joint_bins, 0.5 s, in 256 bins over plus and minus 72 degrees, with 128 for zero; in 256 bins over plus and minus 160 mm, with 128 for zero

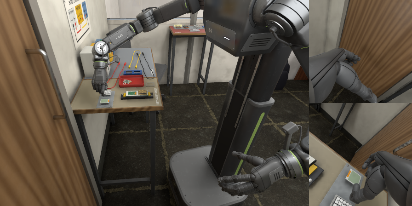R joints 61 37 -81 66 -73 52 115, 565 -163 51, -1 0 -100, 22 98 0, 25, tips 13 13 91, 13 66 91, 5 37 62, -8 33 55, -18 33 50. L joints -48 7 46 121 95 -49 4, 264 374 106, 52 -71 -48, -78 -62 7, 81, tips 13 10 103, 18 -89 104, 3 -90 105, -11 -90 102, -24 -88 86. Torso joints 805. Base. Camera 531 603 517, -21 -79 -58, -97 26 1

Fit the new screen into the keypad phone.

126 124 129 121 129 128 123 80 128 128 128 128 128 128 128 128 128 128 128 128 128 128 128 128 128 128 128 128 128 128 255 128 128 128 128 128 128 128 128 128 128 128 128 128 128 128 128 128 128 128
